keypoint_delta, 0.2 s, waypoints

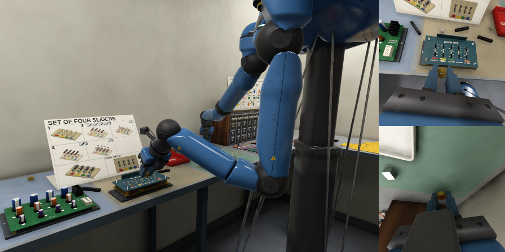R 144 380 1724, 12 90 41, -96 0 29, 22. L -148 298 820, -40 77 51, 79 0 61, 22. Base. Camera 408, 0 15 99, 100 -2 0

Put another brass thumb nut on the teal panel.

R500475500479500506521500493 L501476500481500486517500513 B500500500
